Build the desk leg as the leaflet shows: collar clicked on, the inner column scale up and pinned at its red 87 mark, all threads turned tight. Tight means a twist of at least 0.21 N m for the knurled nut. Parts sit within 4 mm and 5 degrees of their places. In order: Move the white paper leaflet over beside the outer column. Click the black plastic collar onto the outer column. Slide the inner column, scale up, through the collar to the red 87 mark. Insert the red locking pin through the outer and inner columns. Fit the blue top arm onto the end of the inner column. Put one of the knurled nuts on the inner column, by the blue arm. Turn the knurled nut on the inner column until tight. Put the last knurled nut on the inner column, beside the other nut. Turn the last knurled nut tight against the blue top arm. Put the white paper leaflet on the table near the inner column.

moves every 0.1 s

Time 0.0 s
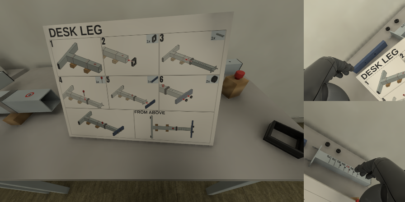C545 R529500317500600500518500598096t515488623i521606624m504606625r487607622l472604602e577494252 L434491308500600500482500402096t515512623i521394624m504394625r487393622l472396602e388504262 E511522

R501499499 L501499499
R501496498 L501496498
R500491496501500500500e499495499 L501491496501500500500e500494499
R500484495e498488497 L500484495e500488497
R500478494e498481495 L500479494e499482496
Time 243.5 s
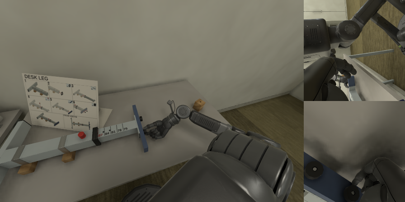C544 R494631326405498469498600499022t515521624i516573625m506544574r490541565l478539559e602601293 L389602212516566574403499522081t515502624i523406625m506405625r490459566l478460559e410579133 E463542

R500500501508501502500r500500501
hold
R499500501501500501500
R500500501
hold
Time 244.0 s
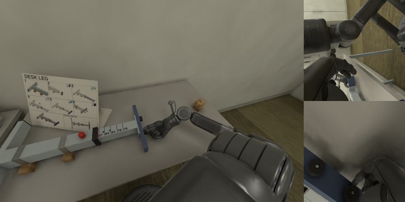C544 R494631326405498469496600505022t515521624i516573625m506544574r490541566l478539559e603602291 L389602212516566574403499522081t515502624i523406625m506405625r490459566l478460559e410579133 E463542

hold
hold
R500500501503500501500
R500500501507500502500
R500500501510500503500
R500499500512500504500
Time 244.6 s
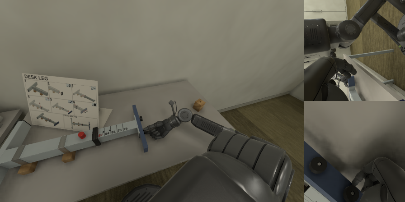C544 R494631326405498469493599515022t515521624i516573625m506544574r490541566l478539559e603602289 L389602212516566574403499522081t515502624i523406625m506405625r490459566l478460559e410579133 E463542

R500499500511500504500
R500500500508500502500
R499500501504500501500
R499500501
hold
hold
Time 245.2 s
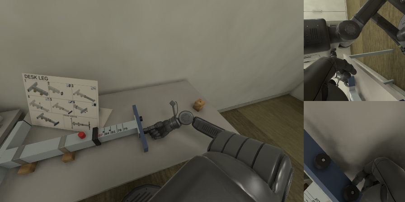C544 R494631326405498469490597524022t515521624i516573625m506544574r490541566l478539559e603604285 L389602212516566574403499522081t515502624i523406625m506405625r490459566l478460559e410579133 E463542

Rt500502500i500499500
R501500501t500508500i500493500
Rt500511500i500490500
Rt500506500i500490500
R500500501497500499500t501512497i501488497m500500499r500500499
R499499501494500498500t504532486i505469486m500500497r500500497l501501498
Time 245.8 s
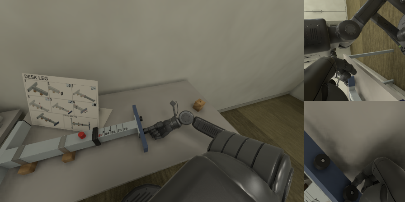C544 R494631326405498469490597524014t515527625i515568626m506544574r490541566l478539559e604603285 L389602212516566574403499522081t515502624i523406625m506405625r490459566l478460559e410579133 E463542

R499499501491500497500t507548472i509455472
R500499501491500497500t508547471i509454471m500500497r500500497l501501497
R500500501491500497500t509549470i509452469m500500497r500500497
R500501501491500497500t510547471m500500497l500500498
R501502501490500497500t511545472m500500497r500500497l500500498
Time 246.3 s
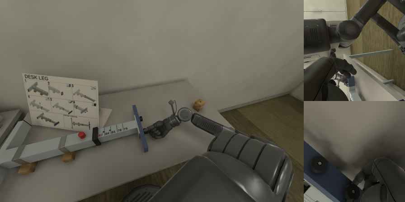C544 R494630326405498469495599509009t511532623i516569624m506544569r490541561l479540556e603602290 L389602212516566574403499522081t515502624i523406625m506405625r490459566l478460559e410579133 E463542

R501502501490499497500m500500497l500500498
R501502500490499497500
R501501502491500497500t512545472m500500497r500501497l500501498
R500501502491500497500
R500501502491500497500
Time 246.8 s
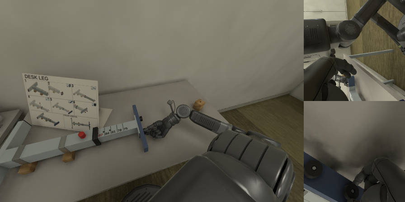C544 R494630326405498469499600495008t511533623i515568624m507544565r490541558l478540553e602601295 L389602212516566574403499522081t515502624i523406625m506405625r490459566l478460559e410579133 E463542

Rt514545472m500501498r500501498l500501498
hold
hold
R501502502496499498500
R501502503492499497500
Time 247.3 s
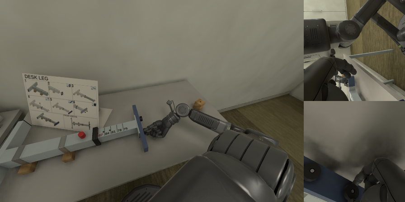C544 R494630326405498469502599488008t510533623i516568624m507545563r490542556l478542551e602600296 L389602212516566574403499522081t515502624i523406625m506405625r490459566l478460559e410579133 E463542

R501502503491499497500
R501502502491500497500t516545472i510451471r499501500
R501502502491500497500
R501502502491500497500t518545471
R501502503491500497500
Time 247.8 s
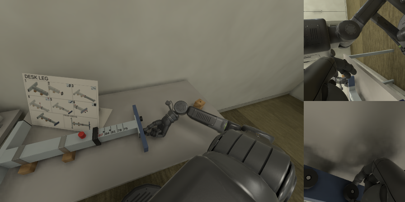C544 R494630326405498468507596474008t508533622i516567624m507545563r490543556l478542551e600600300 L389602212516566574403499522081t515502624i523406625m506405625r490459566l478460559e410579133 E463542

R501502502491500497500
R501502502491500497500
R501502502492500497500t519545471i510452471
R501502503494500498500
hold
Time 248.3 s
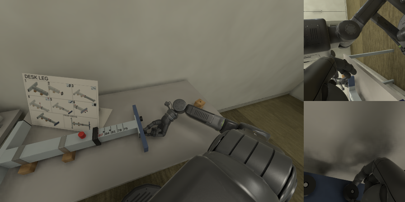C544 R494630326405498468511592463008t508533622i516567624m507545563r489543556l478542551e599600303 L389602212516566574403499522081t515502624i523406625m506405625r490459566l478460559e410579133 E463542

Rt520546471i510452472
hold
Rt521546470
R500500502500500500500
hold
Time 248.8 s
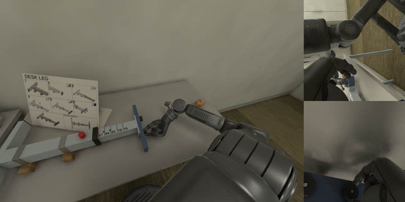C544 R494630326405498468511592463008t510533623i516568624m507545563r489543556l478542551e598600303 L389602212516566574403499522081t515502624i523406625m506405625r490459566l478460559e410579133 E463542

hold
R500501502
Rt519544473i509455475
Rt510521492i503478493
Rt499500500i500501500
Rt500499500
Ri499502500
Rt502499500i500502500
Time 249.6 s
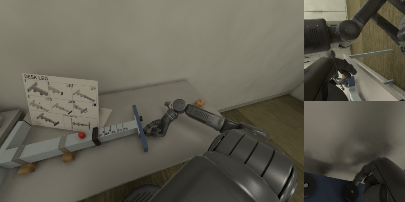C544 R494630326405498468511592463012t508530623i516570624m507545563r489543556l478542551e598600302 L389602212516566574403499522081t515502624i523406625m506405625r490459566l478460559e410579133 E463542

Rt502497500i500503500
Rt505487501i500509501m500499505r500498504l500499504
Rt506485501i499508501m500498507r500499504l500499503
Rt504491501i499504501m500499509r500498507l501498505
R500500501t502498500l500500503
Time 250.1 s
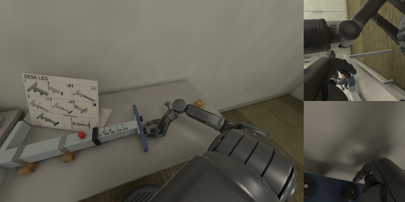C544 R494630326405498468511592462030t514516624i515579625m507543571r490541562l478540555e598600302 L389602212516566574403499522081t515502624i523406625m506405625r490459566l478460559e410579132 E463542

R507500503499500500500i500497500m500501504r500499505l500501503
R516501506499500499500i500497500r500500502l500500502
R525495508r500500502
R527486507
R516471501m500500501l501500501
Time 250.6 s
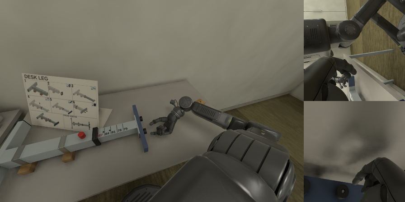C544 R503628328405499468511592461027t515518624i515576625m507544574r490540566l478540558e603595301 L389602211516566574403499522081t515502624i523406625m506405625r490459566l478460559e410579132 E463542

R499459494l501500501
R488453496
R487454503l500499501
R492462507
R496473505
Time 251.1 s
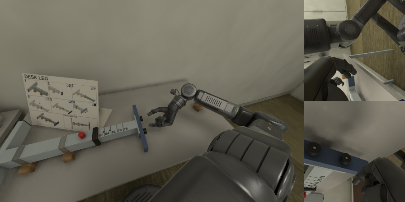C544 R500606328405499468512592462027t515518624i515576625m507544574r490540566l478539559e605586305 L389602212516566574403499522081t515502624i523406625m506405625r490459566l478460559e410579132 E463542

R499484503
Rl501500500
R500498501
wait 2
B500500499
B499500494
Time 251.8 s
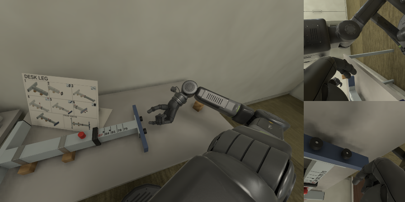C544 R500603328405498468511592462027t515518624i515576625m507544574r490540566l479539559e605585306 L389602212516566574403499522081t515502624i523406625m506405625r490459566l478460559e410579133 E463542

B499500485
B498500475
B497499466
B495499457
B495499449
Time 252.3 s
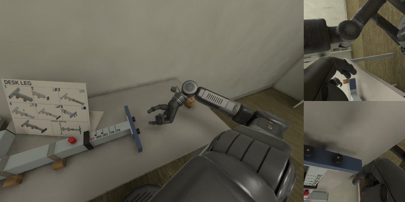C544 R500603328405499468511592462027t515518624i515576625m507544574r490540566l479539559e607585304 L389602211516566574403499522081t515502624i523406625m506405625r490459566l478460559e409579134 E463542

B494499442
B494499435
B493499430
B493499424
B492499421
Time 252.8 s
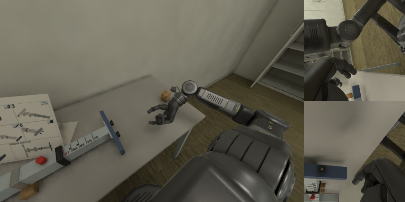C544 R500603328405498468511592462027t515518624i515576625m507544574r490540566l479539559e605585306 L389602211516566574403499522081t515502624i523406625m506405625r490459566l478460559e410579132 E463542

B492500419
B492500417
R499499500 B492499418
B492499419
B492499421
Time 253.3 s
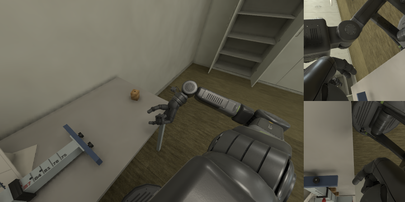C544 R500603328405498468511592462027t515518624i515576625m507544574r490540566l479539559e608585303 L389602212516566574403499522081t515502624i523406625m506405625r490459566l478460559e408579135 E463542

B493499425
B493499429
B494499435
B495499441
B495499447
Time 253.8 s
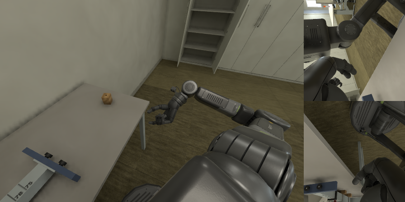C544 R500603328405498468511592462027t515518624i515576625m507544574r490540566l479539559e605585307 L389602212516566574403499522081t515502624i523406625m506405625r490459566l478460559e410579133 E463542

B495500456
B496500465
B498499474
B499499484
B499500493
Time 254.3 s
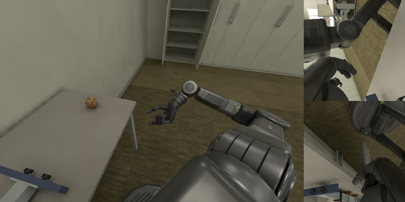C544 R500603328405498468511592462027t515518624i515576625m507544574r490540566l479539559e605585306 L389602212516566574403499522081t515502624i523406625m506405625r490459566l478460559e410579133 E463542

hold
hold
hold
hold
hold
E504500
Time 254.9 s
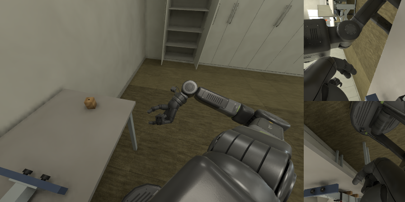C544 R500603328405498468511592462027t515518624i515576625m507544574r490540566l479539559e605585306 L389602212516566574403499522081t515502624i523406625m506405625r490459566l478460559e410579132 E463542

E522499
E549497
E581495
E611493
E636491
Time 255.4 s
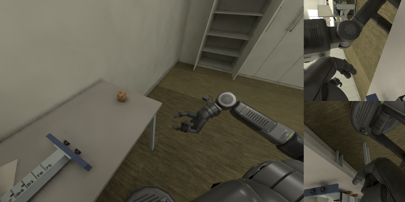C544 R535603321400498504497592460027t515518624i515576625m507544574r490540566l479539559e625585264 L390602251541566563417499555081t515502624i523406625m506405625r490459566l478460559e381580169 E483541

E652490
E661489
E660490
E651490
E634491
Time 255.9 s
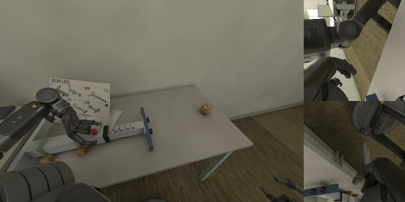C540 R590605263436498576468592475027t515518624i515576625m507544574r490540566l479539559e609586157 L441603323574566512485499599081t515502624i523406625m506405625r490459566l478460559e375581275 E531538

E608493
E577495
hold
hold
hold
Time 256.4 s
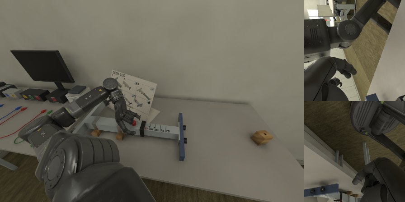C538 R596605231464498593462592487027t515518624i515576625m507544574r490540566l479539559e579587125 L475604337574566487518499598081t515502624i523406625m506405625r490459566l478460559e397581312 E550537

hold
hold
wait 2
L511498500500499496500t500494500i500504500m500504500
L523496500500499492500t500488500i500510500m500510500
L536492499500498487500t500486500i500512500m500512500
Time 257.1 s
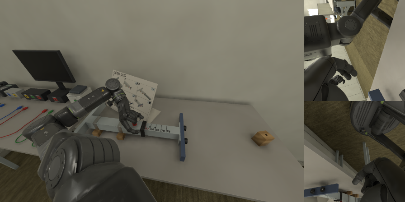C538 R596605230465498594462592487027t515518624i515576625m507544574r490540566l479539559e579587125 L481603337579560487518498598066t515494624i523413625m506412625r490459566l478460559e398582314 E550537

L544489499499497483500t500487500i500512500m500512500
L548486499498495481500t500499500i500502500m500504500
L549482499498494481500t501486499i500506500m500506499r500500499
L548479500497493481500t501500500i500502500m500502500r500501500
L546476501496492481500t500497500i500505500m500505500
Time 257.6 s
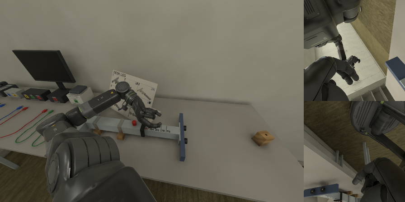C538 R596605230465498594462592487027t515518624i515576625m507544574r490540566l479539559e579587125 L505594336594533494508497600045t515482624i523422625m506422625r490460566l478460559e403585319 E550537

L543475503495491481500t501489498i500507499m500506499r500500499e510506509
L541473504494490482500t502468492i499516497m500515496r500500497l501500498
L539472506493489483500t500497500i500502500m500502500r500499500l501501500
L536471509492489485500t499512503i501495501m500496502r500500501
L533471512491488486500
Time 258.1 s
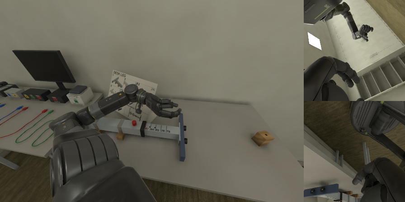C538 R596605230465498594462592487027t515518624i515576625m507544574r490540566l479539559e579587124 L524579340599506509491509599034t515476624i524427625m506427625r490460566l479461559e409588324 E550537

L532471514489487487500l500500501
L530473517488487488500
L528474519487487489500
L526476522486487491500
L524478524486487493500
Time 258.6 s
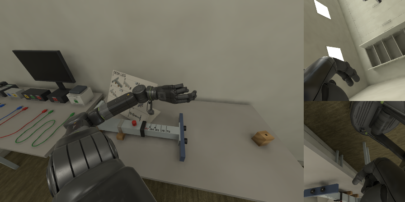C538 R596605230465498594462592487027t515518624i515576625m507544574r490540566l479539559e578587124 L538566349595493530473532591041t515481625i524425625m506425625r490460566l479461560e417593329 E550537

L523481526485486495500
L521485527484486496500
L520488529484487498500
L519491530484487499500
L519494530483488501500
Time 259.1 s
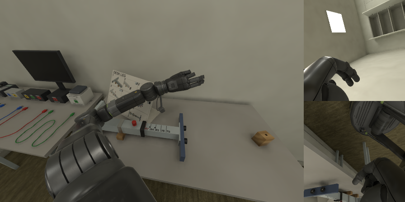C538 R596605230465498594462592487027t515518624i515576625m507544574r490540566l479539559e578587124 L547560362586499550458553574041t515481625i524425625m506425625r490460566l479461560e425594335 E550537

L518498530483488502500
L516500530483488504500
L515503530483489505500
L514505529483489506500
L512507530484489507500
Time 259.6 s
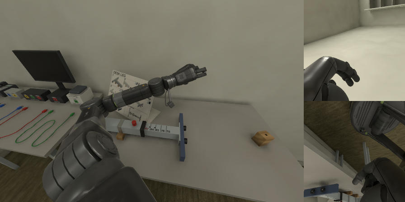C538 R596605230465498594462592487027t515518624i515576625m507544574r490540566l479539559e578587124 L555562378573523564441568543041t515481625i524425625m506425625r490460566l479461560e430583343 E550537

L510509528485490508500
L508510529484490509500
L505511528484490509500
L502512527485490510500
L500512526486490511500
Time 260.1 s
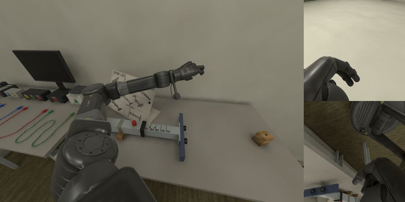C538 R596605230465498594462592487027t515518624i515576625m507544574r490540566l479539559e578587124 L557569392556551566425565514041t515481625i524425625m506425625r490460566l479461560e435569349 E550537

L498511527486490511500
L495511527486490511500
L492511526487490511500
L488509526487489511500
L484508526487489511500
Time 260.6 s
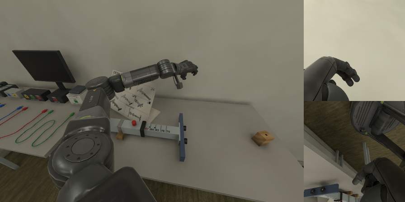C538 R596605230465498594462592487027t515518624i515576625m507544574r490540566l479539559e578587124 L552575406532574559414549486041t515481625i524425625m506425625r490460566l479461560e441562352 E550537

L481506525487489511500
L477505525488488511500
L473503525488488511500
L470502525488487510500
L466500524488487510500
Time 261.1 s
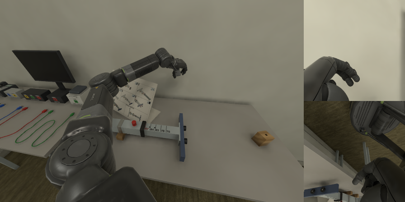C538 R596605230465498594462592487027t515518624i515576625m507544574r490540566l479539559e578587124 L540578416509588547412529462041t515481625i524425625m506425625r490460566l479461560e446559353 E550537

L462498524488486510500
L459496522488486509500
L457496519488486508500
L453495518487486507500
L451494516487486506500
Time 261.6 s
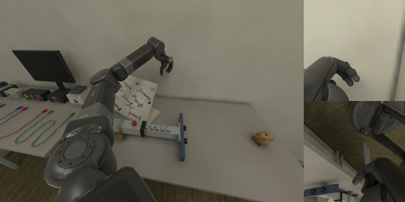C538 R596605230465498594462592487027t515518624i515576625m507544574r490540566l479539559e578587124 L519577426487595527422506438041t515481625i524425625m506425625r490460566l479461560e448555354 E550537

L448494514487485506500
L447493511488485506500
L445493508487485505500
L444493505487485504500
L443493502487485503500e496487499
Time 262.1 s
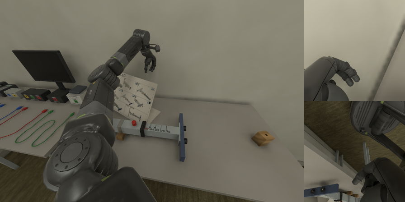C538 R596605230465498594462592487027t515518624i515576625m507544574r490540566l479539559e578587124 L491575431475597499440484422041t515481625i524425625m506425625r490460566l479461560e448551353 E550537

L444493500487486502500
L447494497487486501500
L452496495488488500500
L463497494491490500500
L473498495494493500500
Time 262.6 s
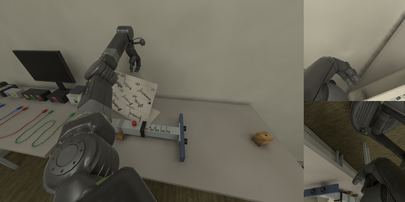C538 R597606230465498594462592487027t515518624i515576625m507544574r490540566l479539559e579587124 L466573429478594474458466416041t515481625i524425625m506425625r490460566l479461560e447546353 E550537

L486498497497496500500
L495498499
L500498499499500501500
hold
hold
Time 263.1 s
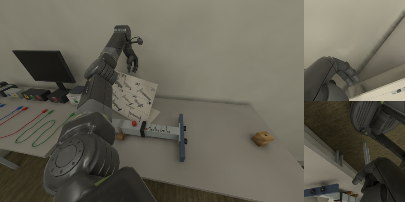C538 R596606230465498594462592487027t515518624i515576625m507544574r490540566l479539559e578587124 L463573428478593469461463415041t515481625i524425625m506425625r490460566l479461560e447545353 E550537

hold
L499507498t500494499i500503500m500503500
L498515495i500505500m500505500
L497522493501501500500t500495500m500505500
L498522492t500496499i499502499m500502499
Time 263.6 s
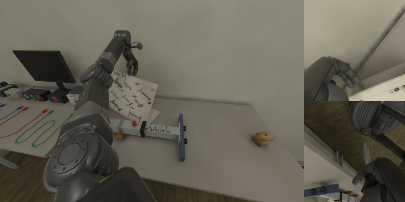C538 R596606230465499593462592487027t515518624i515576625m507544574r490540566l479539559e578587124 L462579426478593470461464415031t515475624i524430625m506430625r490460566l479461560e442550352 E550537

L498519493t501484496i499507498m500507497r500499498l500499498
L499515494t500497500i500502500m500502500r500499500l500499500
L500509496t501491498i500505500m500506499r500500498l500500499
Lt499509502i500497501m500497502r500500501l500501501
hold
